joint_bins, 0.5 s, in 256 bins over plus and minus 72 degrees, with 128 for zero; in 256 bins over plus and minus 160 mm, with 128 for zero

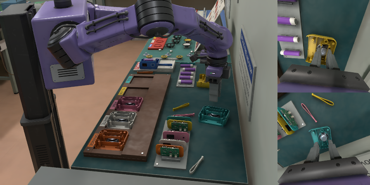R joints 117 31 44 89 97 74 -124, 553 -195 92, 0 0 -100, 57 82 0, 32. L joints 82 8 85 45 -62 -96 -50, 640 87 35, 0 0 -100, 90 -44 0, 20. Torso joints 727. Base. Camera 171 -1154 618, 10 89 -44, 99 -14 -6

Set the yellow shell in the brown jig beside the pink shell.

128 128 128 128 128 128 128 87 143 154 123 184 138 122 195 0 128 128 128 128
